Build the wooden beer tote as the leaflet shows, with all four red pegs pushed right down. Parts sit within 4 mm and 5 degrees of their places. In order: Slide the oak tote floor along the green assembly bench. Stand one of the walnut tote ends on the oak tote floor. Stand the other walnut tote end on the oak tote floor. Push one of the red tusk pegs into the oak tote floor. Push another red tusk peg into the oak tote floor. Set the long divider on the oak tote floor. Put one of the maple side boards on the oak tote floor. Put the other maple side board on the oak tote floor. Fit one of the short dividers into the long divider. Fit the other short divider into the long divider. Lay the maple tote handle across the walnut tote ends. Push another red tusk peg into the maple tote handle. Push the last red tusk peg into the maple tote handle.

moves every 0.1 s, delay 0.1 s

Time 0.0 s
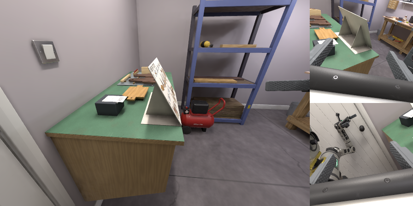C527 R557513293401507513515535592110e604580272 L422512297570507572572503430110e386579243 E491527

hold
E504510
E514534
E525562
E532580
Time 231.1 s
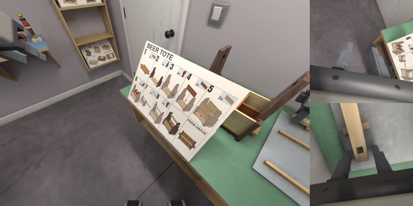C549 R658608320512598487425500434029e622531265 L422537320489579561598500517036e372520249 E500549

R500500500500500500500
hold
R500500500500500500490
R500500500500500500490
R500500500500500500490
hold
R500499500
R500497500
R500493500
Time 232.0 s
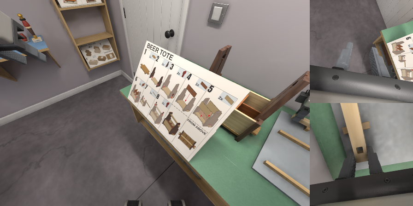C549 R658607320511598487425500434023e622531265 L422537320489579561598500517036e372520249 E500549

R500485500
R499478499
R498477496500498500500
R496482493500496500500
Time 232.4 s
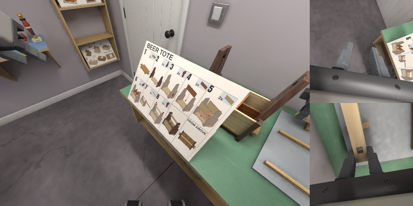C549 R658602320512598487425500434023e623529263 L422537320489579561598500517036e372520249 E500549

R492491486499492500500
R488498479499488500500
R485501474499485500500
R483501471499483500500
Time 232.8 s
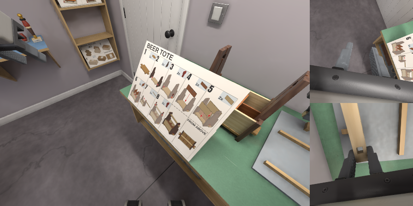C549 R654597312513598489436500423023e628528248 L422537320489579561598500517036e372520249 E500549

R482502469499482500500
R482502469499482500500
R482502469499481501500
R482502469498481501500e498512463
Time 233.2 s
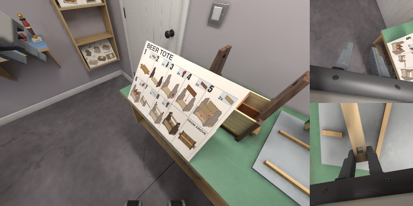C549 R647598301516598492456500410023e629530235 L422537320489579561598500517036e372520249 E500549

R482502469498482500500
R481502470499482500500
R481502469499482500500
R482502469499482500500
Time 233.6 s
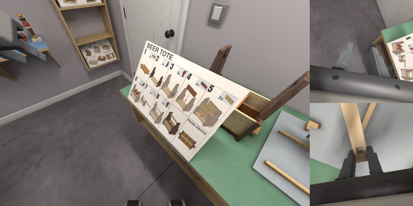C549 R638598285518598496487498401023e627536214 L422537320489579561598500517036e372520249 E500549

R482502469499482501500
R482502469499482501500e486505465
R482503469499482500500e483507465
R482503470499482500500
